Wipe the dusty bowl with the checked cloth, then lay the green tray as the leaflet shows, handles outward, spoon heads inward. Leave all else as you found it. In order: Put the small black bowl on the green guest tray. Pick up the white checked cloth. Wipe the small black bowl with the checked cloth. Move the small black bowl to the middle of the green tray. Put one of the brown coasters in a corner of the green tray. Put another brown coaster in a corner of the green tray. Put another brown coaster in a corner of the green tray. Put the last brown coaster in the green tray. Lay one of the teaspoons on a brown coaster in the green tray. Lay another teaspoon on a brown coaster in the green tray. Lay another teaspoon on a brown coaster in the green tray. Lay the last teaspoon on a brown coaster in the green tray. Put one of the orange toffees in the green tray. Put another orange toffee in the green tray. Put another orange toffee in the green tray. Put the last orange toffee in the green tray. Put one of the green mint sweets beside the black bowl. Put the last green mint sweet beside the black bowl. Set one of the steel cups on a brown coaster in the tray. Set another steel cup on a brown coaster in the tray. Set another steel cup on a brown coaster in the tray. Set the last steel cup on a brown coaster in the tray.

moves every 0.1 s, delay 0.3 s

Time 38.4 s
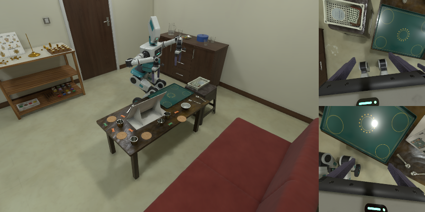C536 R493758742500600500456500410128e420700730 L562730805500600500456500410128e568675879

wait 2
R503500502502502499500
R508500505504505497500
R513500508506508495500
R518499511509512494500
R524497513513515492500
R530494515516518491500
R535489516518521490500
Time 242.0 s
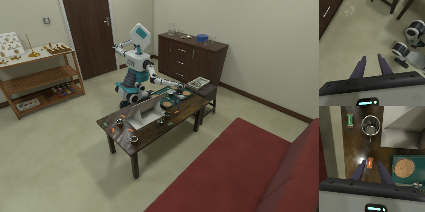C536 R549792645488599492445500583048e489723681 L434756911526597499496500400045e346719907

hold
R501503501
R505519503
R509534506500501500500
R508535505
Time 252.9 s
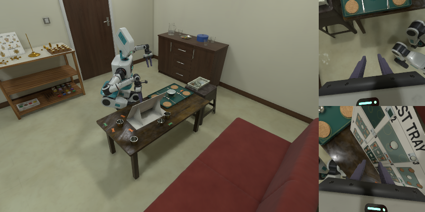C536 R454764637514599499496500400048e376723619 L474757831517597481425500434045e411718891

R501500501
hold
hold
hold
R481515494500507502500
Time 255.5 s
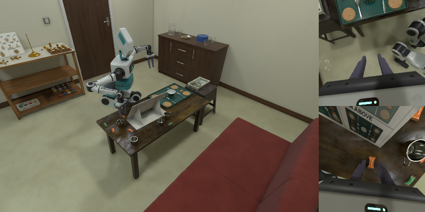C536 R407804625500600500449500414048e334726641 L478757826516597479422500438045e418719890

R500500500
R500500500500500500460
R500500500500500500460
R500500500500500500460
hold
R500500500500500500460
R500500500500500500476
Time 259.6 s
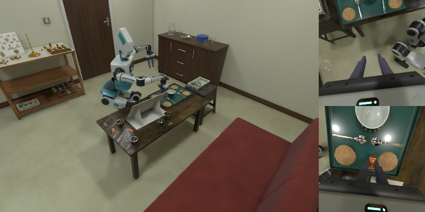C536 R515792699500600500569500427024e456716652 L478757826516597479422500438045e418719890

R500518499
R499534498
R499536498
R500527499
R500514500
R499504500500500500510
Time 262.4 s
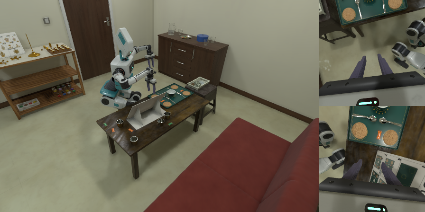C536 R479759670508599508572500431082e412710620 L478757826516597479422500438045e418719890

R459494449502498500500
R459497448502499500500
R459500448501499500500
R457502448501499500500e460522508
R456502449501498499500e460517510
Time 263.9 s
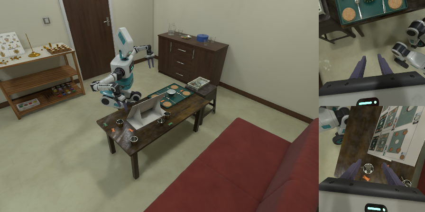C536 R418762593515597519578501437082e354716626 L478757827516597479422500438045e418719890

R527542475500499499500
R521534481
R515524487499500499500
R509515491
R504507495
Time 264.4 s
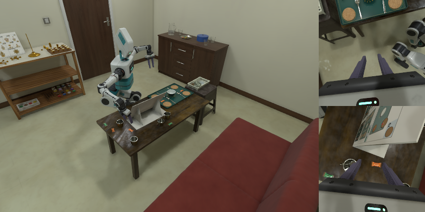C536 R433788576516596523579501439082e374719618 L478757826516597479422500438045e418719890

hold
hold
hold
R500519499
R500537498500499500500
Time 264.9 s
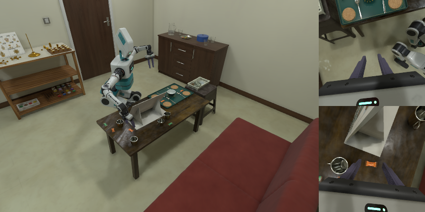C536 R436792574517596522579500439082e377720617 L478757827516597479422500438045e418719890

R500537498
R500526498
R500514499
hold
R500500500
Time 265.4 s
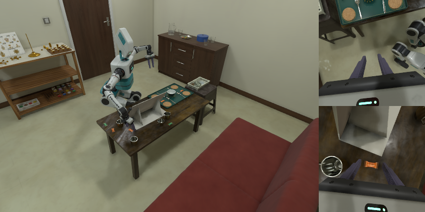C536 R436805573516596523580500440082e382721617 L478757826516597479422500438045e418719890

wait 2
R500500500500500500460
R500500500500500500460
R500500500500500500460
hold
R500500500500500500460
R500500500500500500490
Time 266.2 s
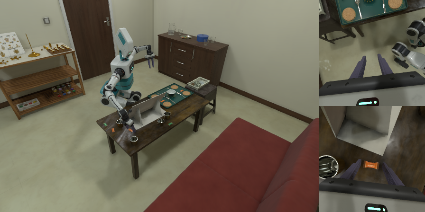C536 R436807573517596522580500440063e382721617 L478757827516597479422500438045e418719890

R500500500500500500490
R500500500500500500490
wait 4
R499484500
R498466501
R490457505500498500500
R482456510500494500500
R471456515501491500500
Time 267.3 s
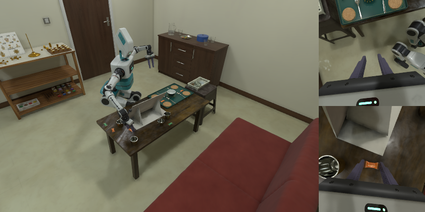C536 R435800573517596522580500440059e379720617 L478757826516597479422500438045e418719890

R463457519501488500500e465495510
R461460523501486500500e465498512
R465463528501485501500
R479471536501483501500e477491511
R494478544502481501500e484481510
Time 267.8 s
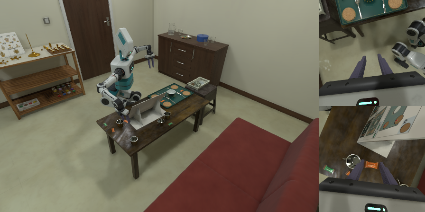C536 R419776582513596523589499455059e361717622 L478756826516597479422500438045e418718890

R509485552502479501500e491482507
R519490557502478500500e499496501
R526494557502478500500e510505494
R530496555502479500500e520508489
R537498550502480500500
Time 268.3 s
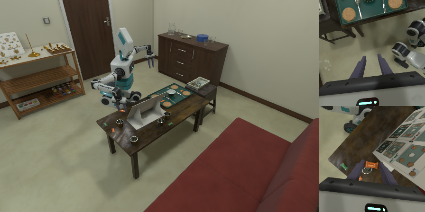C536 R417765604503597526599500486059e353711627 L478756827516597480422500438045e418718890

R543500546502480499500
R546503544501480500500
R546504543501480500500
R544507543501483499500
R542510544500486499500
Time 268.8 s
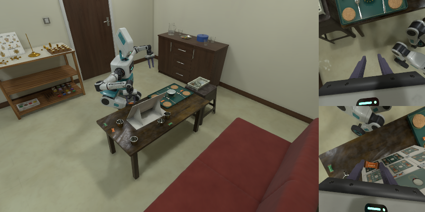C536 R437763631493596526597501525059e372716618 L478757826516597480422500438045e418718890

R541514546500490499500
R539517547501493500500
R538519546501494500500e552511511
R538519546500495499500e550510515
R538519547500495498500e551513521
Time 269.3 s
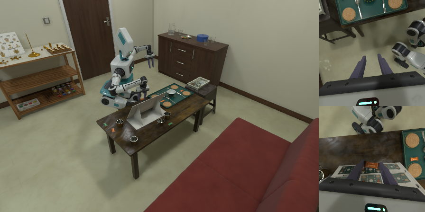C536 R461769655485596523586501550059e405724617 L478757827516597480422500438045e418718890

R538520547501495499500e549514525
R538520546501495499500
R538519546500494499500
R538519546500494499500
R537520545500495498500
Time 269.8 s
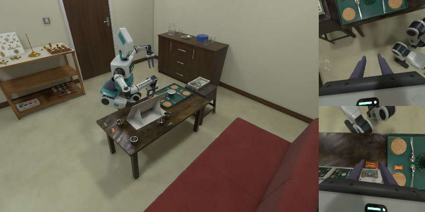C536 R484781683482596522580501560059e434731630 L478757826516597480422500438045e418719890

R532523539500496498500
R526527531500496499500
R516531518
R508532508
R504528501e498510502
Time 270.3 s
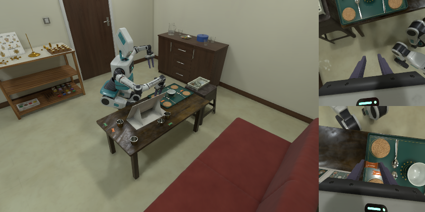C536 R501791705480596520574501568059e454737651 L478757827516597480422500438045e418719890

R501523499500500499500e498506500
R501513499
R500505499500500500510
R500500499500500500500
hold
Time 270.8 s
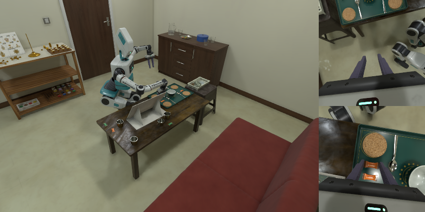C536 R505806708481596520573500569059e454741654 L478756826516597479422500438045e418718890

hold
hold
hold
R500500500
hold
hold
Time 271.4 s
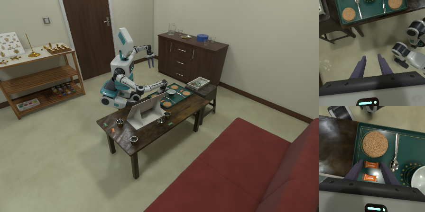C536 R505806708481596520573500569069e454741654 L478757827516597479422500438045e418718890

R494486497500501500500
R486472492500503500479
R475468484500509499500
R464471476500517500500
R457473469499525500500
R455475465499530501500
R456477462499534501500e442482457
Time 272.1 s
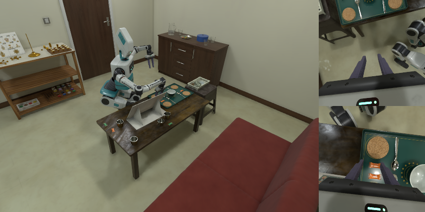C536 R496795703484596522579499561048e445738641 L478757826516597479422500438045e418718890

R457478461499536501500e434478461
R460479461499538501500
R464481460499539502500
R470485459499540502500
R475487457499540502500
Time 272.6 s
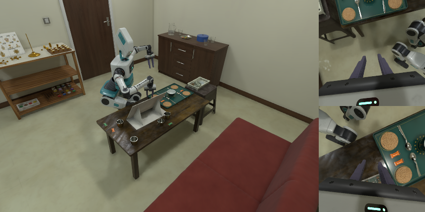C536 R470780681503597524600498496048e411728619 L478757826516597479422500438045e418719890

R480489454499539502500
R483492451499539502500
R481495450499539502500
R476497450499539502500e453484513
R471500452499539501500e453487517
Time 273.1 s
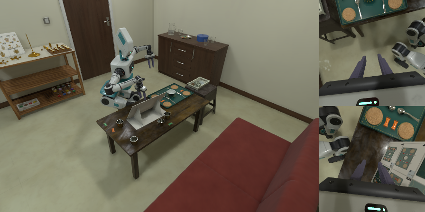C536 R458774659515598516574500433048e377716617 L478757827516597479422500438045e418719890

R468502453499539501500
R465505454500539502500
R462508453500539503500
R461509450499538502500
R462511447500535502500e476493518
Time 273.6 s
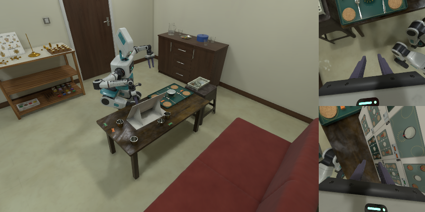C536 R442774633519598502508500400048e352708628 L478756826516597479422500438045e418718890

R462513446500533502500e484496513
R462514446500531502500e490496509
R461514447500529501500e494497506
R461515448500527501500e496500503
R462516449500524501500
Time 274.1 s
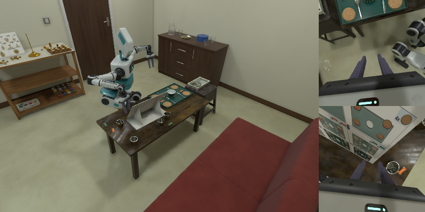C536 R418781602512599491437501422048e341704637 L478757827516597479422500438045e418719890

R464517452500520501500
R471515458499516501500
R478512466499512501500
R487509476499507500500
R493506486499504500500
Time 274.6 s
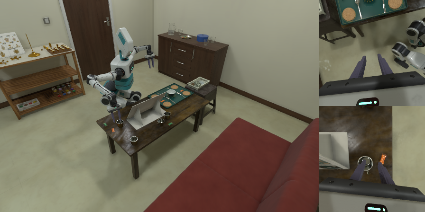C536 R397789575506599488410500456048e342705636 L478757826516597479422500438045e418718890

R497502494
hold
hold
hold
hold
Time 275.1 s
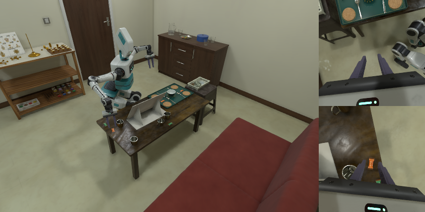C536 R393792568505599487407500463048e343707634 L478757827516597479422500438045e418718890

R499519505501499500500
R497537509
R498537508
R499526504
R499514502
hold
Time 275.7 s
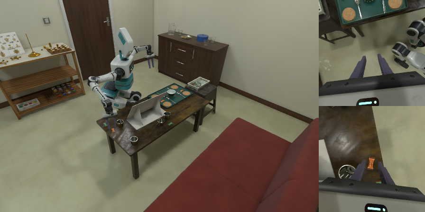C536 R392804571505599488408500462048e344709633 L478757826516597479422500438045e418718890

R500500500
hold
R500500500500500500460
R500500500500500500460
R500500500500500500460
hold
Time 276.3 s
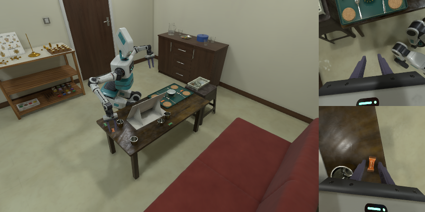C536 R392807571505599488408500462048e344710632 L478757827516597479422500438045e418718890

R500500500500500500463
hold
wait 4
R500482500e495499504
R500464500
R502456504
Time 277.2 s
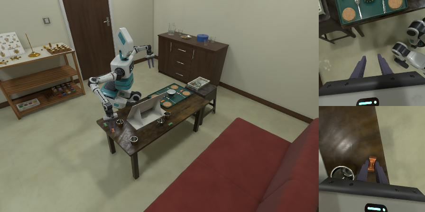C536 R392808571505599488408500462024e344710632 L478757826516597479422500438045e418718890

R505457511500499500500
R512464525500497501500
R519475540501494500500
R525485551501492500500
R528490557501491500500e491495510
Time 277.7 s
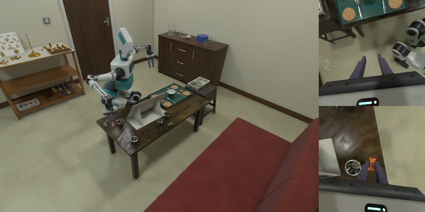C536 R395786577505599487408500460024e340703638 L478756827516597480422500438045e418718890

R531493559501489500500
R533494558501487500500
R539494552501484500500
R546494546502481499500
R553497541502478500500e533512468
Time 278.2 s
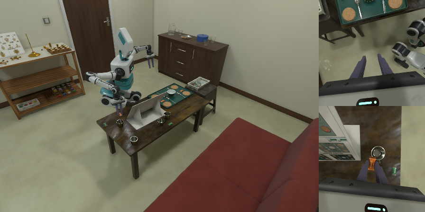C536 R413779609507599487419499441024e337699642 L478757827516597480422500438045e418718890

R556499537501476500500e544517464
R556502539501475499500e550521466
R553504542501475499500
R548508544500476499500
R543511545500478499500
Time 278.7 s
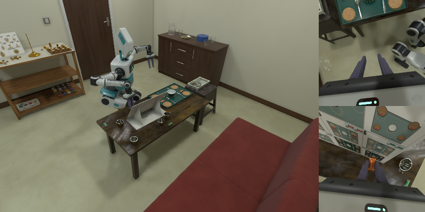C536 R439778629511599493448500415024e357706625 L478756826516597480422500438045e418718890

R535511540500482499500
R527511532500486500500
R519509521501490500500
R512506511501494499500
R505503504
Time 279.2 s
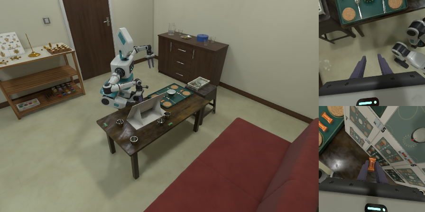C536 R462784652513599498486500401024e387720616 L478757827516597480422500438045e418718890

R502501501
R500500500500500500500
R500499500
hold
hold
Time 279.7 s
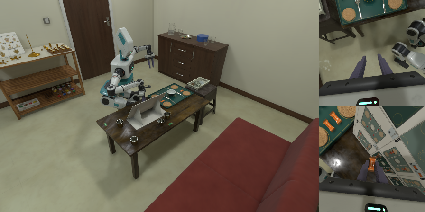C536 R465785654514599499489500401024e391722616 L478757826516597479422500438045e418718890

B500500506
B500500515
B500500526
L500500501 B500500536
R501500501 B500500545
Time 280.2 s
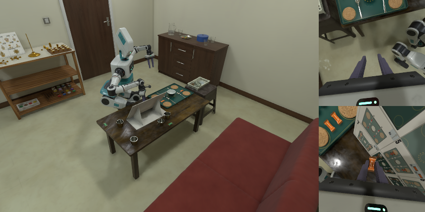C536 R467785655514599499491500400024e394722616 L477757828517597480423500436045e415718891

B501500553
L499500500 B501500561
B500500567
R500500500500499500500 B500500572
B501500575
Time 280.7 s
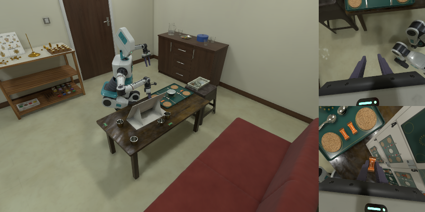C536 R486785675513599502512500401024e420723620 L459757846520597484438500422045e390718894

B501500577
R500500501 B500500577
B500500577
R500500500 B501500574
B501500570
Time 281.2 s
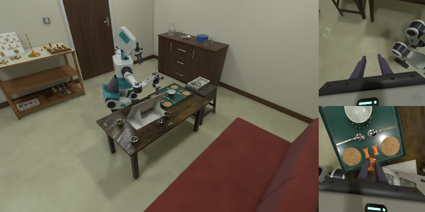C536 R505785708512599506541500409024e457723636 L430756864524596490463500407045e350718889

B500500565
B500500558
B500500550
R500500499 B500500542
B500500533
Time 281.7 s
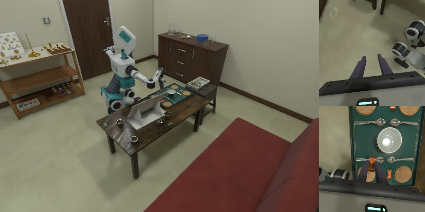C536 R513785737510599508561500421024e486723659 L404756871526596496486500401045e316718875

B501500522
L501500500 B501500511
R500500499
L501500500
hold
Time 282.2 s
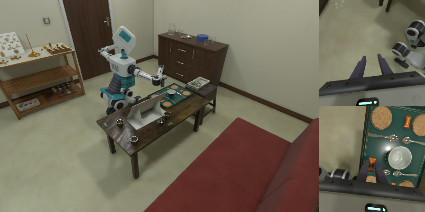C536 R515785751510599510570500428024e496723670 L391757872526596499497500400045e304718867

R500500500500501500500
hold
hold
R524503508
R547505516
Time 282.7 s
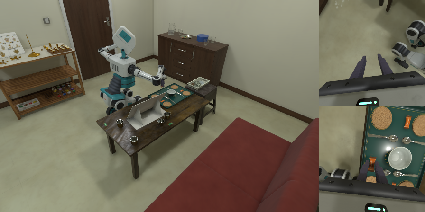C536 R515785750510599510569500427024e496722670 L392757872526597499497500400045e304718867

R555507519
R556505519
R556505519500501498500
R555506519
R553506518
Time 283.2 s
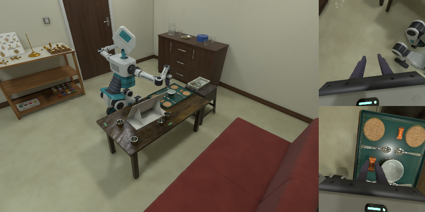C536 R537788758508599510569501428024e504730682 L391757872526597499497500400045e304718867

R550505516
R542504513e509499532
R533503511
R523501508
R513501504
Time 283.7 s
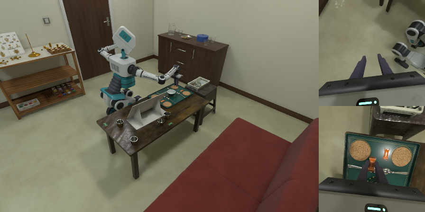C536 R564791766509599509568501427024e511734702 L392757872526597499497500400045e304718867

R506500502
hold
hold
hold
R502518501
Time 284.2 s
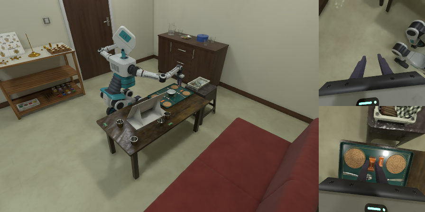C536 R571791768510599509568500427024e512734708 L391757872526597499497500400045e304718867

R503536503
R502537502
R501526501
R500514501
R500505500500500500510
R500499500500500500507
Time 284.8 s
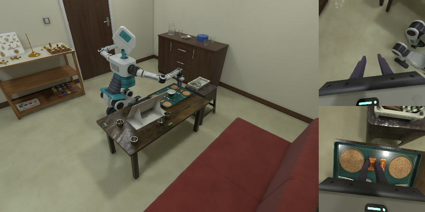C536 R572804769510599509568500427024e511739710 L391757872526597499497500400045e304718867

hold
hold
R500500500
hold
hold
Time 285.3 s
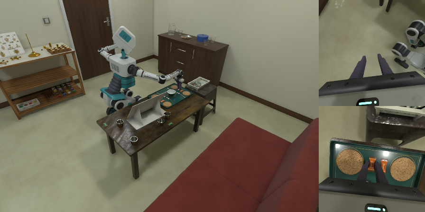C536 R572806769510599509568500427033e511739710 L391757872526597499497500400045e304718867

hold
R500481500
R500463500
R500455500
R500459500500500500517
R500469499
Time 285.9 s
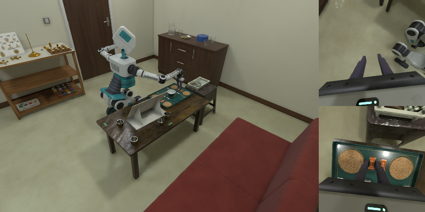C536 R572798769510599510568500427031e512736710 L391756872526597499497500400045e304718867

R500482499
R500492500
hold
hold
hold
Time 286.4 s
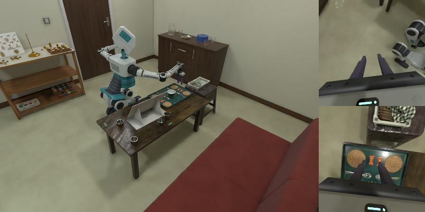C536 R572784769510599510568500427048e513732710 L391757872526597499497500400045e304718867

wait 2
B498500500
B493500500
B485500500
B477500500
B469500500
B462500500
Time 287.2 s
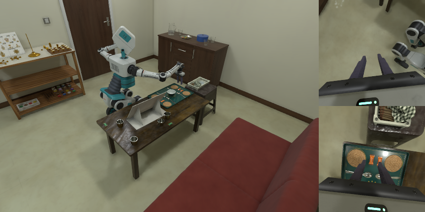C536 R570784767510599509568500427048e511732708 L389757870526597499497500400045e302718865

B455500500
B450500500
B445500500
B440500499
B436500499
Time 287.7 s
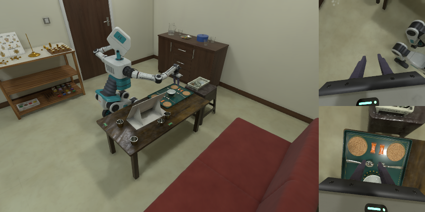C536 R556784754510599509568500427048e494732693 L375757857526597499497500400045e286718850

B434500500
B432500500
B431500500
B431500500
B431500500
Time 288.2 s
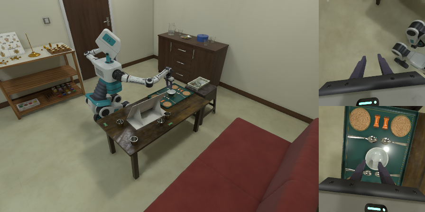C536 R527784727510599509568500427048e468732668 L347757831526597499497500400045e260718825

B433500500
B436500500
B440500500
B444500500
B449500500
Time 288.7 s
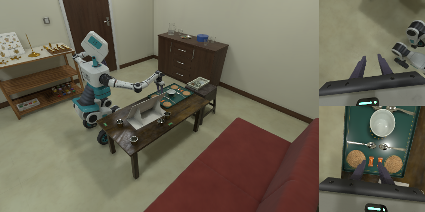C536 R500784701510599510568500427048e441732643 L320757805526597499497500400045e232718800

B454500500
B461500500
B468500500
B475500500
B483500500
